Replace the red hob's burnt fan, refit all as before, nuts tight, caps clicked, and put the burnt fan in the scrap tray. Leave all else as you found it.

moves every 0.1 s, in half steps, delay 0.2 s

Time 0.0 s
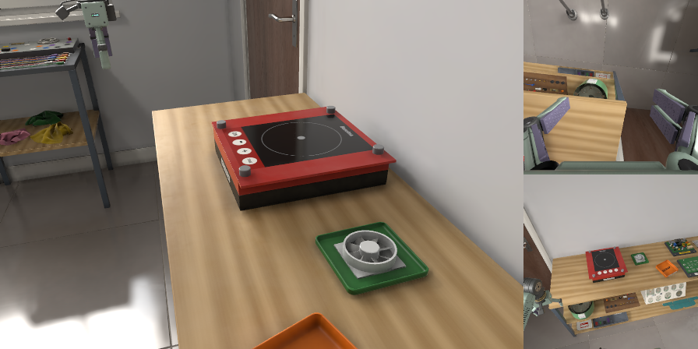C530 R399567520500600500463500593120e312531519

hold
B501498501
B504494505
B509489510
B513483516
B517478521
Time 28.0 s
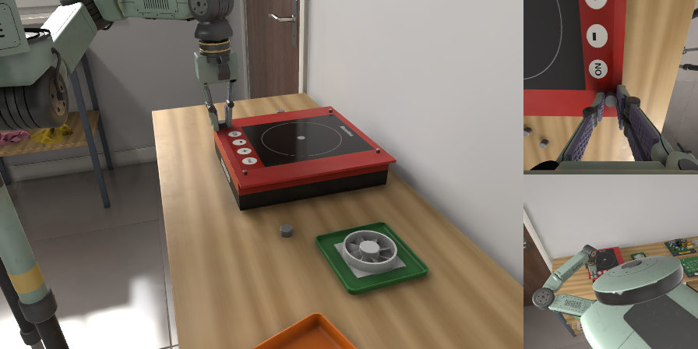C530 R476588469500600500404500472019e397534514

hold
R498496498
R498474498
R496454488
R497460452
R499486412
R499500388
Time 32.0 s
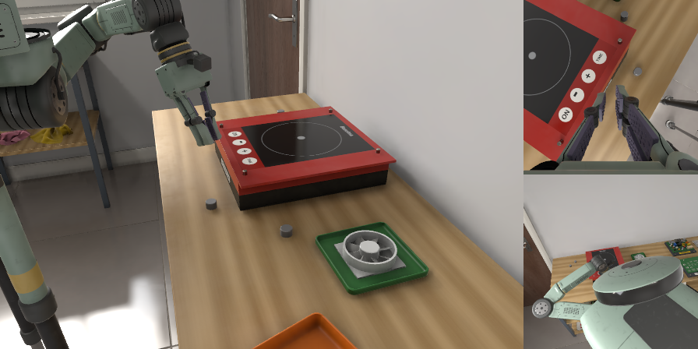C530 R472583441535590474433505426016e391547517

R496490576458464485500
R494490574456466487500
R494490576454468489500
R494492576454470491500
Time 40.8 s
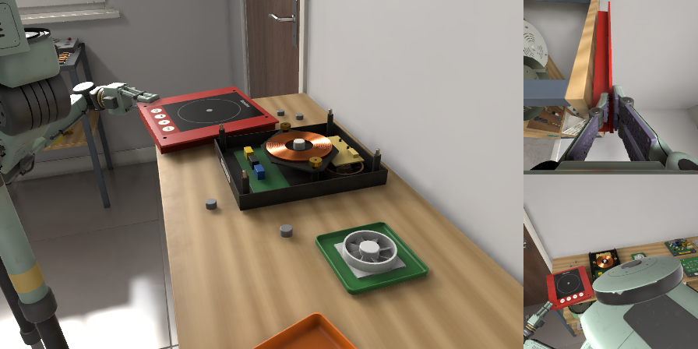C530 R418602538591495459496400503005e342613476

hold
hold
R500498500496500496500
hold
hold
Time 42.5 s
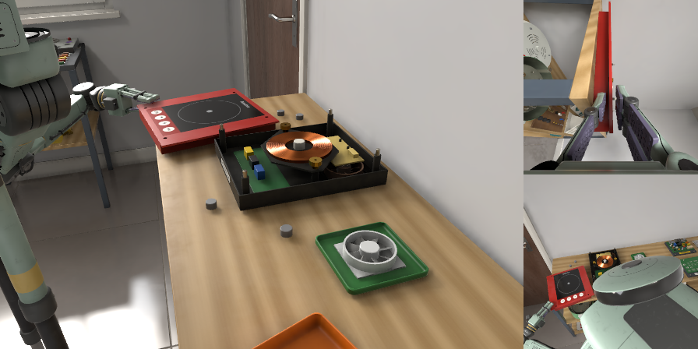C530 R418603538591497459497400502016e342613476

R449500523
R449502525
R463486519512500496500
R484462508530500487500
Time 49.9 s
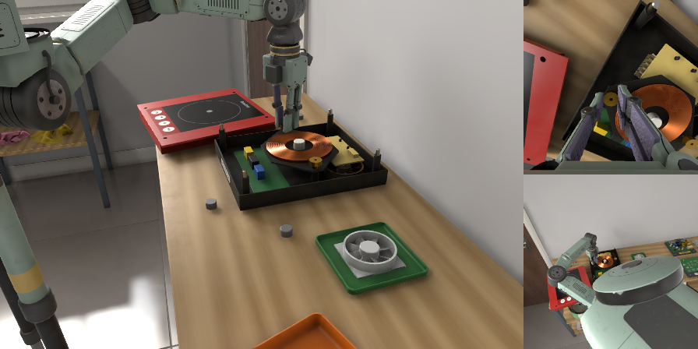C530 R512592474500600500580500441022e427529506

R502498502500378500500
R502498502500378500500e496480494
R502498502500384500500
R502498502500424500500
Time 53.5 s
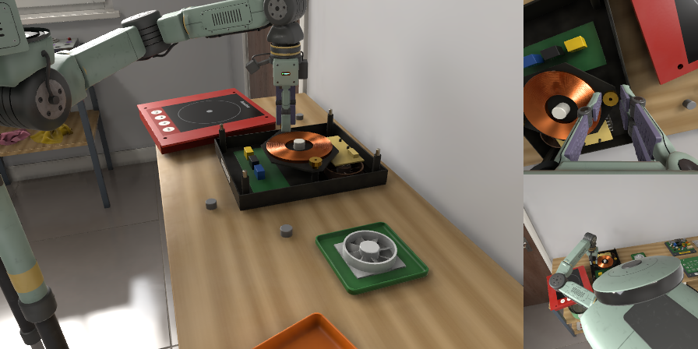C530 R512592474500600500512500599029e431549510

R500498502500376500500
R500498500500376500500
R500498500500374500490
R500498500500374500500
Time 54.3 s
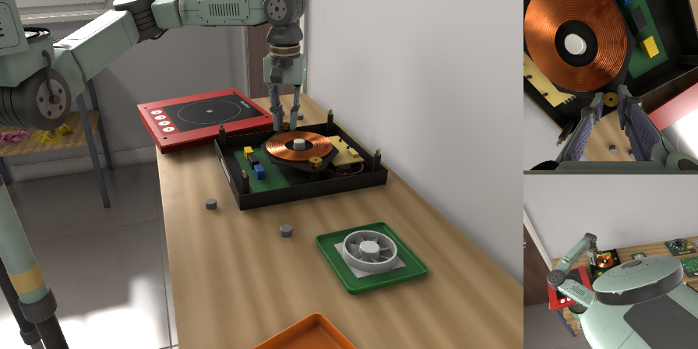C530 R512592475500600500402500517022e428538509

R500498500500376500500
R502498498500376500500
R502498498498376500500
R502498500498378500500
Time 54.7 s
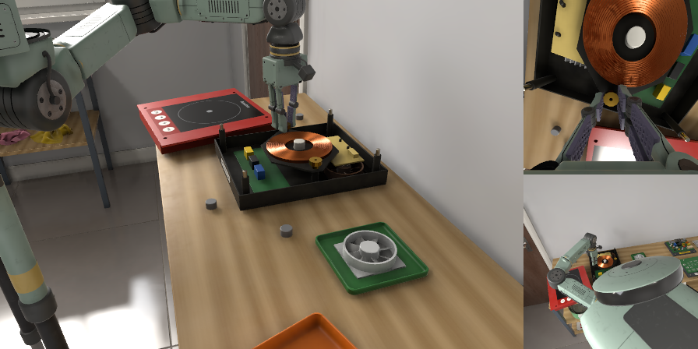C530 R512592475500600500426500433022e428534508

R502498500498378500500e500482494
R502498500500374500500e500494498
R504498500500374500500e502514504
R504498500500376500500
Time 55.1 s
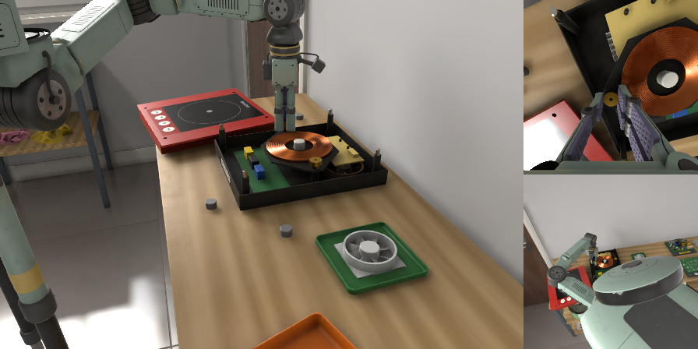C530 R512592475500600500504500400022e427528506

R504498500500374498500e500504502
R504498500500376498500e500504502
R504498502500376500500
R502498502500374500500e500500500
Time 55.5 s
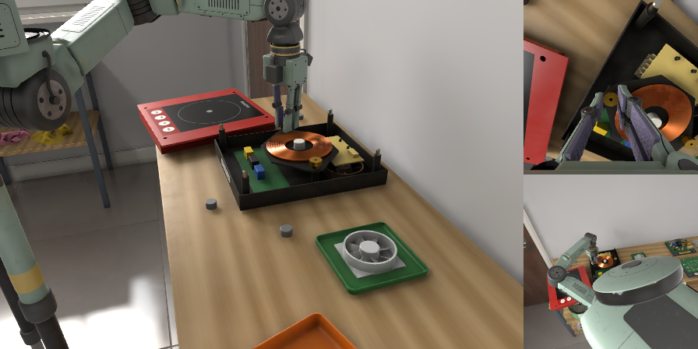C530 R512592474500600500581500441022e427529507

R502498502502376500500e500504502
R502498502502376500500
R502498502500382500500
R502498502500426500500
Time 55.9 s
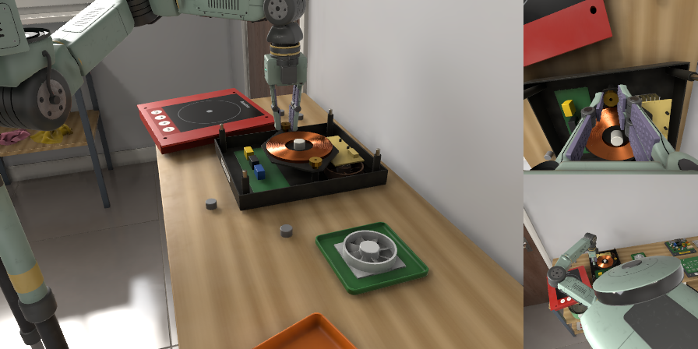C530 R512592474500600499597500525022e427530507

R502498502500468500500
hold
hold
R500498502500552500510
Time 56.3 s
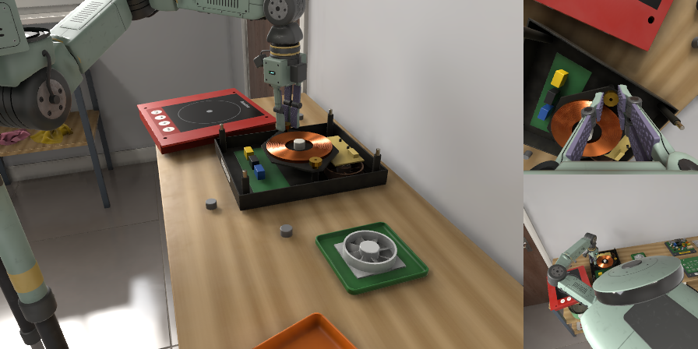C530 R512592474500600499568500573022e427525505

R500498502502600500508
R500500502502624500500
R500502500500626500500
R500500500500626500500e506538510
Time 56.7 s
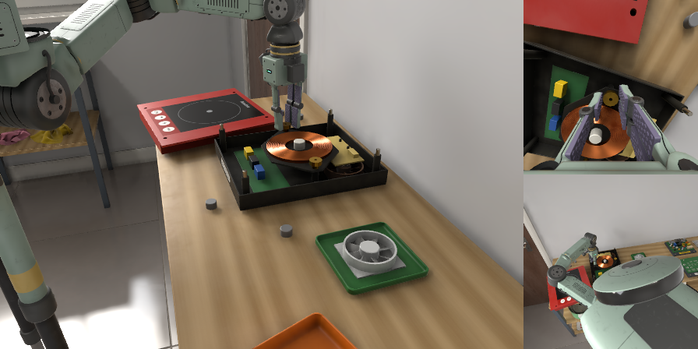C530 R512592475500600500588500547030e427528506

R500500500500622500500
R500500500500624500500
R500500500500622500500
R500502500502624500500
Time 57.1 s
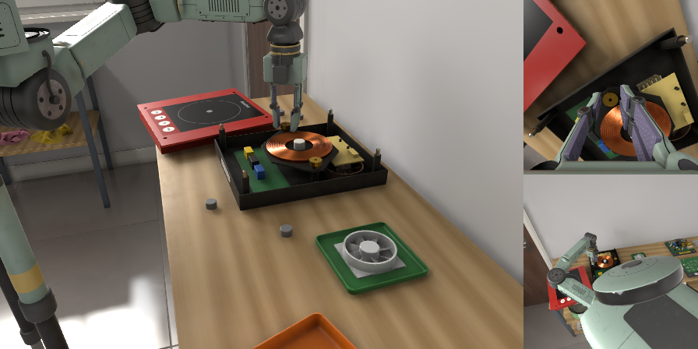C530 R512592475500600500592500460030e428535508

R500502500500626498500
R500500500500622500500
R500500500500626500500
R500500498500622500500
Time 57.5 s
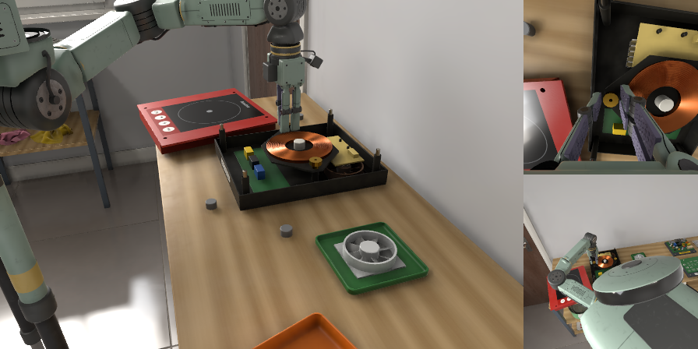C530 R512592475500600500538500407030e429540509

R500500500500622500500
R500500500500624498500
R500502500500624498500e504524502
R500500500500622500500
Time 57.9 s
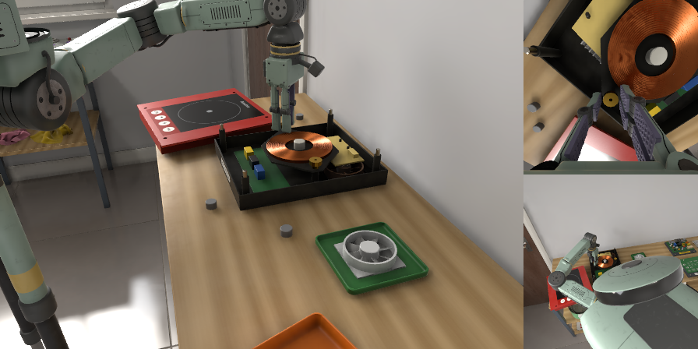C530 R512592474500600500442500419030e430543510

R500500500502624500500e504498498
R500500500502626500500e500486498
R500500500500622500500
R500502500500624500500
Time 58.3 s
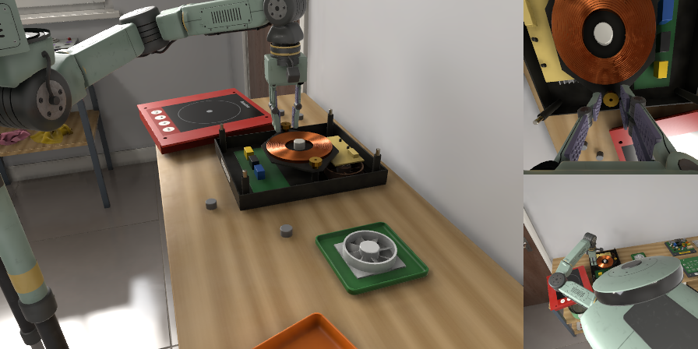C530 R512592475500600500400500495030e430546510

R500500500500624500500
R500500500500626500500e500498500
R500500500500626500500e494482500
R500500500500624500500
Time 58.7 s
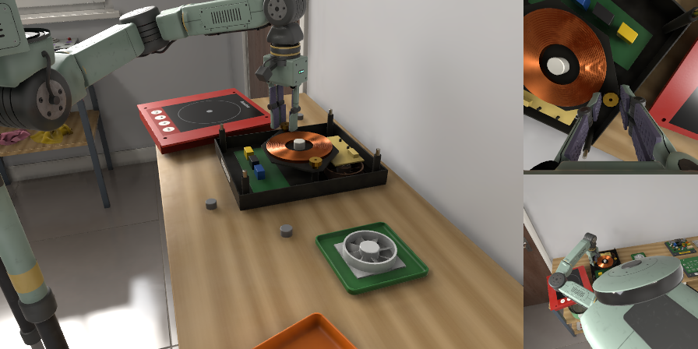C530 R512592475500600500433500574030e430547510

R500500500500608500485
R502500500500526500500
R500500500500434500500
R500500500500386500500
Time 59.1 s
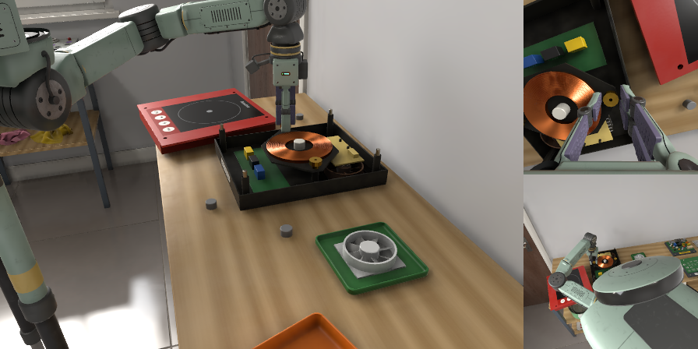C530 R512592474500600500512500599030e430546510

R500500502500376500500
R500500502500374500500
R500500500500376500500
R500500500500374500490
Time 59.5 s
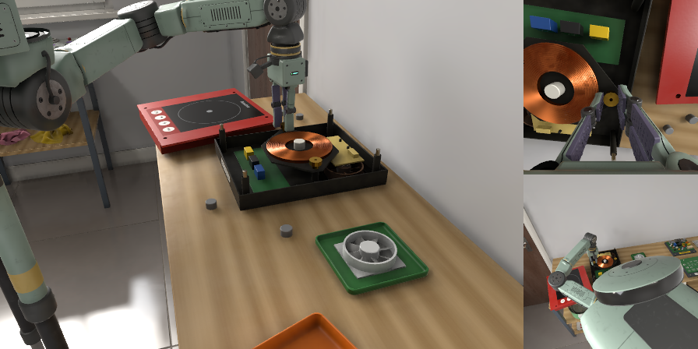C530 R512592474500600500451500587022e430543510

R500500500500376500500
R500500500500376500500
R500498500500376500500
R500498500498376500500
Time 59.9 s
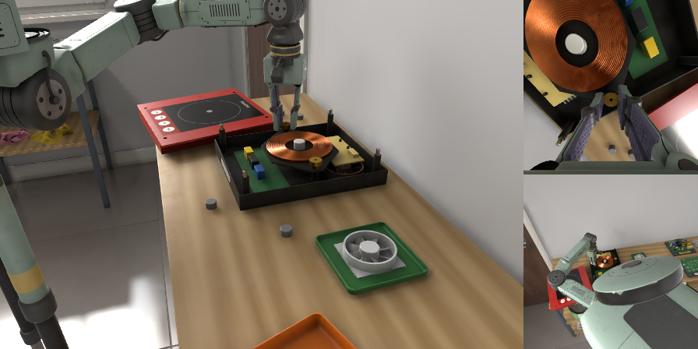C530 R512592475501600500401501516022e429539509

R500498500498378500500
R500498498500378500500
R502498498500376502500
R502498498498376500500
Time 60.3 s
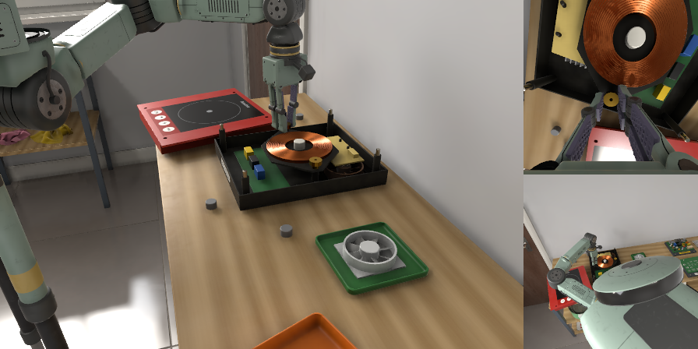C530 R512592475501600500426500433022e427533508

R502498500498378500500e498498500
R502498500500376500500
R502498500500374500500e500506502
R502498500500374498500e500506502
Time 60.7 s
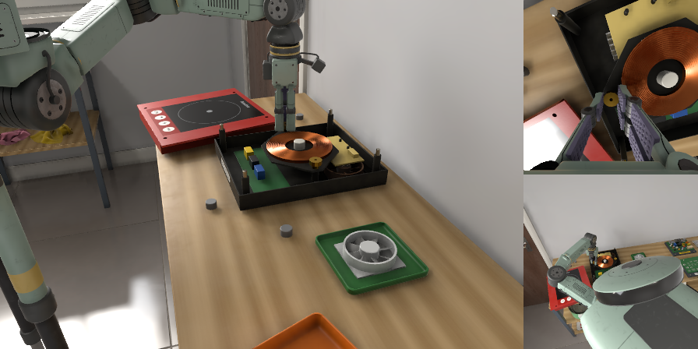C530 R512592475500600500504500400022e427529506

R502498500500376498500
R502498500500378500500e500504502
R502498500500376500500
R502498500500376500500e502502500
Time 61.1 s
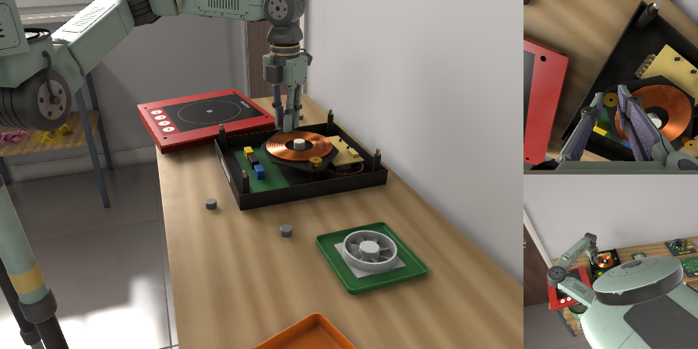C530 R512592474500600500581500441022e427528506

R502498502500376500500e502506502
R502498502500374500500
R502498502500382500500
R502498502500426500500
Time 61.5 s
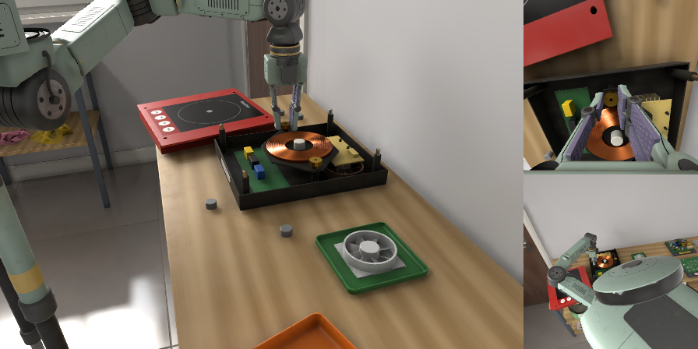C530 R512592474500600499597500525022e427529507

R502498502500470500500
hold
hold
R500500500500500500500
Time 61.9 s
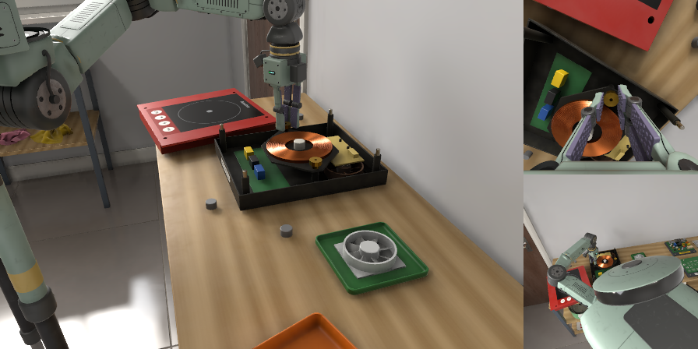C530 R512592474501600499568500573022e427526506

hold
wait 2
R500500502500552500510
R502498502502602500508
R502498502502622500500
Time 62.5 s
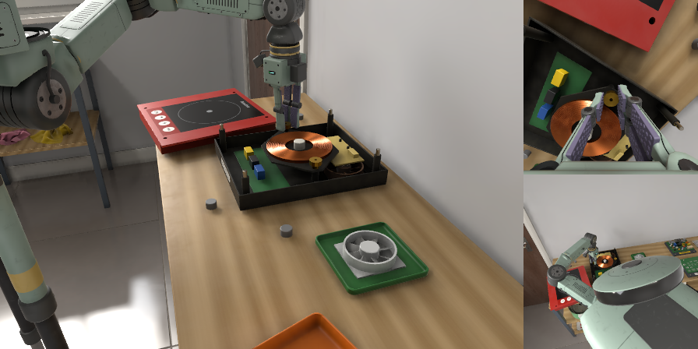C530 R512592474501600500570500572022e427526506

R500500500500624500500
R500502500500624500500
R500502500500624500500
R500500500500624500500
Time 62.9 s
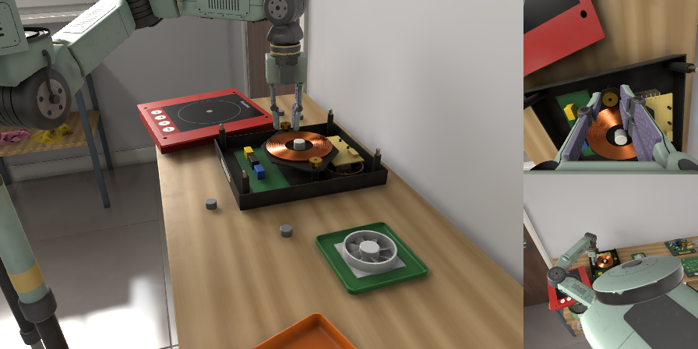C530 R512592474500600500600500493030e428531507

R500500500500624500500
R500500500500626500500e504530506
R500502500502624498500
R500500500500626498500
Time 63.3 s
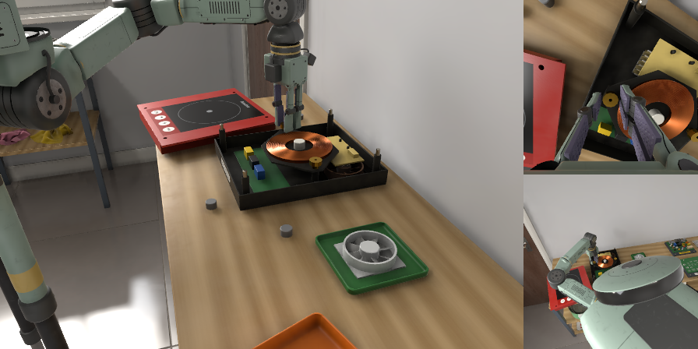C530 R512592474500600499557499418030e428537509

R500500500500626500500
R500500500500624500500
R500500500502626500500
R500500500502624500500
